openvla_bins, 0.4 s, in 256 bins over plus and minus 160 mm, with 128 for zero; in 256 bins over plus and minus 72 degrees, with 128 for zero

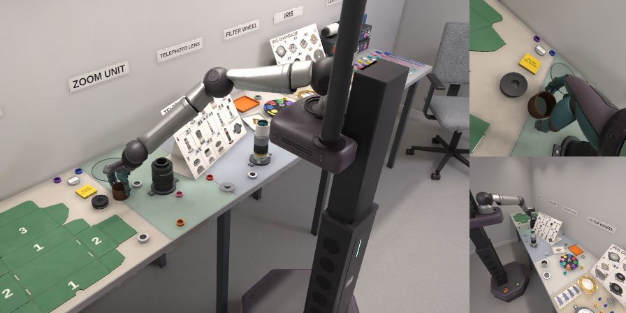R -419 114 1598, -3 82 57, -73 -41 55, 72, tips 15 3 124, 24 90 126, 7 90 126, -10 40 66, -21 39 60. Base. Camera 1056, 3 -82 -57

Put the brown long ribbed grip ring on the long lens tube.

128 128 128 128 128 128 156 128 138 128 128 119 128 128 118 128 128 128 128 128 128 128 128 128 128
